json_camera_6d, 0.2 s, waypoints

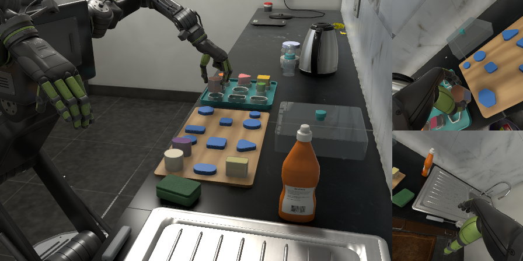R -242 -33 800, 1 90 43, 87 21 -46, 96, tips 15 -12 123, 21 106 124, 4 106 125, -13 107 122, -28 104 102. L 64 -173 1499, 1 90 43, -97 -10 22, 40, tips 16 -19 124, 24 -74 125, 6 -74 126, -10 -43 56, -22 -41 51. Base. Camera 602, -1 -90 -43
{"right": {"position": [-0.242, -0.033, 0.800], "rotation": [0.500, -0.381, 0.778, 0.866, 0.206, -0.456], "gripper": 0.096, "thumb": [0.015, -0.012, 0.123], "index": [0.021, 0.106, 0.124], "middle": [0.004, 0.106, 0.125], "ring": [-0.013, 0.107, 0.122], "little": [-0.028, 0.104, 0.102]}, "left": {"position": [0.064, -0.173, 1.499], "rotation": [-0.239, 0.420, -0.876, -0.971, -0.097, 0.218], "gripper": 0.040, "thumb": [0.016, -0.019, 0.124], "index": [0.024, -0.074, 0.125], "middle": [0.006, -0.074, 0.126], "ring": [-0.010, -0.043, 0.056], "little": [-0.022, -0.041, 0.051]}, "base": [0.000, 0.000, 0.000]}

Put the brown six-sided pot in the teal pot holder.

{"right": {"position": [-0.242, -0.032, 0.800], "rotation": [0.500, -0.381, 0.778, 0.866, 0.205, -0.456], "gripper": 0.096, "thumb": [0.015, -0.012, 0.123], "index": [0.021, 0.106, 0.124], "middle": [0.004, 0.106, 0.125], "ring": [-0.013, 0.107, 0.122], "little": [-0.028, 0.104, 0.102]}, "left": {"position": [0.070, -0.190, 1.579], "rotation": [-0.243, 0.422, -0.874, -0.970, -0.098, 0.222], "gripper": 0.026, "thumb": [0.017, -0.040, 0.120], "index": [0.023, -0.063, 0.123], "middle": [0.006, -0.062, 0.122], "ring": [-0.010, -0.042, 0.056], "little": [-0.021, -0.041, 0.051]}, "base": [0.000, 0.000, 0.000]}
